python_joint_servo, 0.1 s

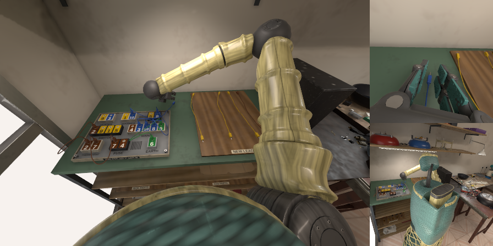R joints 118 34 55 115 58 90 123, 788 -204 79, 59 -52 -62, -66 -75 0, 26. Torso joints 499. Base. Head -22 46. Camera 126 -31 528, 64 -26 -72, -38 -93 0
arm.servo_j([2.063, 0.590, 0.961, 2.014, 1.016, 1.577, 2.155])
arm.gripper.move(0.026)
torso.move(0.499)
base.move(0.000, 0.000, 0.000)
head.move(-0.387, 0.804)

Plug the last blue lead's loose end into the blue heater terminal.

arm.servo_j([2.053, 0.586, 0.955, 2.015, 1.007, 1.578, 2.167])
head.move(-0.385, 0.804)
